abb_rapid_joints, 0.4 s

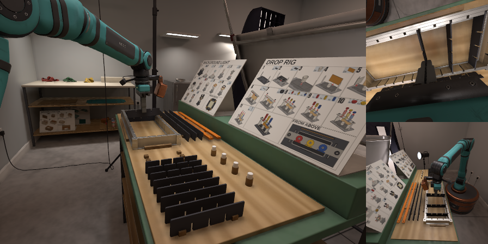R joints -42 16 87 -2 75 52, 639 502 93, 5 -1 -100, 18 98 0, 2. Camera 314 -360 299, 52 81 -27, 85 -53 5
MoveAbsJ [-41.6,16.3,86.6,-2.3,75.0,52.3], vmax, fine, tool0;
g_MoveTo 2.0;

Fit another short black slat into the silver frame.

MoveAbsJ [-41.9,16.2,87.6,-2.7,73.9,52.7], vmax, fine, tool0;
g_MoveTo 0.0;
